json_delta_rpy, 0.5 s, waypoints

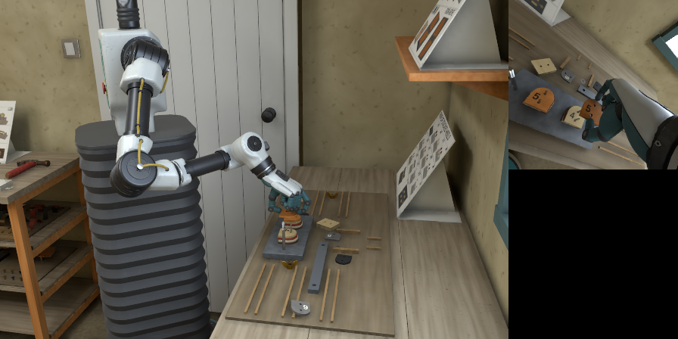R 329 -399 910, 0 0 -100, 83 -56 0, 27, tips 17 18 107, 17 75 107, 6 45 63, -10 42 56, -22 42 51. Base. Camera -143 -1591 1486, 28 90 -32, 95 -31 -4

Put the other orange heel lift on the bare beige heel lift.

{"arm": {"position": {"x": -2.1, "y": 10.3, "z": -20.3}, "rotation": {"roll": -0.1, "pitch": 0.1, "yaw": 0.9}, "grip": 0.12, "thumb": {"thumb_x": -0.5, "thumb_y": 5.0, "thumb_z": -1.2}, "index": {"index_x": 0.7, "index_y": -4.8, "index_z": -1.5}, "middle": {"middle_x": 0.0, "middle_y": -0.7, "middle_z": 0.0}, "ring": {"ring_x": -0.1, "ring_y": -0.1, "ring_z": 0.0}, "little": {"little_x": 0.4, "little_y": 0.0, "little_z": 0.0}}, "base": {"forward": 0.0, "left": -0.2, "turn_left": 0.0}}
